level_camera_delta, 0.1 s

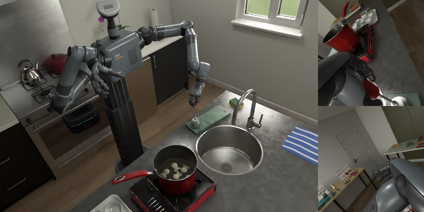R -244 515 824, 84 37 -40, -42 -5 -91, 96, tips 17 -13 122, 29 106 123, 6 107 125, -18 107 121. L 126 960 1217, 0 100 2, 49 -1 87, 36, tips 17 -20 123, 26 -73 124, 6 -73 124, -13 -40 67. Base. Camera 2100, -7 62 78, 99 11 0

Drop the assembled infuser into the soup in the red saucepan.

R500500500t500500500 L500500499499467500501t500501500i500500500m500500500r500500499 B500500500
